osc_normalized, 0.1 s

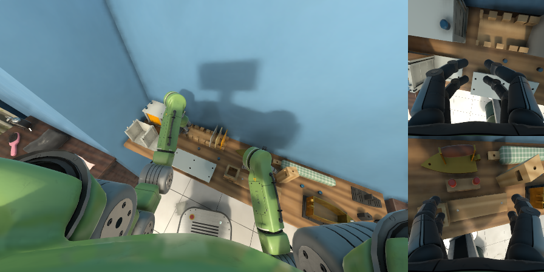R 380 -221 980, 24 -33 -91, -34 -91 24, 126, tips 18 -74 147, 18 74 147, -18 74 147, -18 -74 147. L 549 224 1004, 17 8 -98, -14 -99 -10, 28, tips 18 22 147, 18 -22 147, -18 -22 146, -18 23 147. Base. Camera 102 12 1648, 54 9 -84, 17 -99 0

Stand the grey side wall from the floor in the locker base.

[0.000, 0.000, 0.000, 0.000, 0.000, 0.000, -1.00, 0.000, 0.000, 0.000, 0.000, 0.000, 0.000, 0.000, 0.000, 0.000, 0.000, 0.000, 0.000, -0.041, -0.095, 0.001, 0.000, 0.030, -0.117, 0.55, 0.000, 0.000, 0.000, 0.000, 0.000, 0.000, 0.000, 0.000, 0.000, 0.000, 0.000, 0.000, 0.000, 0.000, 0.000]
